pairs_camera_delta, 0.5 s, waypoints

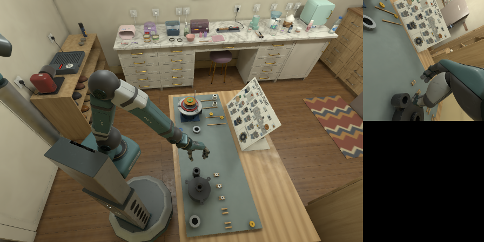R 88 195 960, 9 81 58, 95 -24 18, 50, tips 15 14 124, 21 79 125, 4 79 125. Base. Camera 1921, 0 -63 -78

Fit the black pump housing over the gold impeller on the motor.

position x=+11 y=+134 z=-38 rotation rx=-5.2 ry=+6.4 rz=+6.3 grip=+1 thumb thumb_x=+0 thumb_y=-1 thumb_z=+0 index index_x=+1 index_y=+0 index_z=+0 middle middle_x=+0 middle_y=+0 middle_z=+0 | base forward=+0 left=+0 turn_left=+0.0
